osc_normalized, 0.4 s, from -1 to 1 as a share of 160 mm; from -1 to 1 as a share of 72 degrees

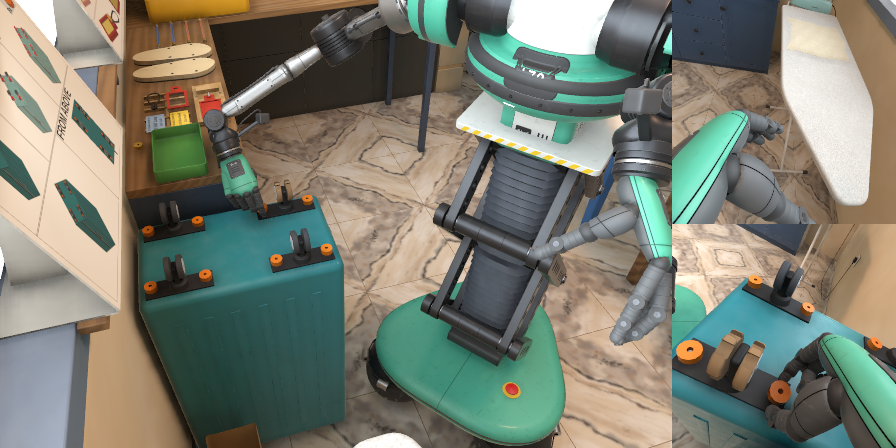R 289 -503 731, -20 15 -97, 61 80 -1, 16, tips 15 25 124, 15 68 126, 6 43 70, -10 40 61, -22 40 55. L 483 211 1109, 59 -40 -70, -36 -91 21, 96, tips 15 12 123, 21 -106 124, 4 -106 125, -13 -107 122, -28 -104 102. Base. Camera 944 232 1568, -58 -45 -68, -60 80 -2

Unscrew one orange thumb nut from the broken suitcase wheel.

[-0.001, -0.010, 0.002, -0.004, -0.004, -0.524, 0.76, -0.001, 0.024, 0.000, 0.001, -0.019, -0.002, 0.000, 0.000, 0.025, 0.001, 0.005, 0.038, 0.004, -0.007, 0.030, 0.000, 0.000, 0.000, 0.000, 0.000, 0.000, -1.00, 0.000, 0.000, 0.000, 0.000, 0.000, 0.000, 0.000, 0.000, 0.000, 0.000, 0.000, 0.000, 0.000, 0.000, 0.000, 0.000, 0.000, 0.000]
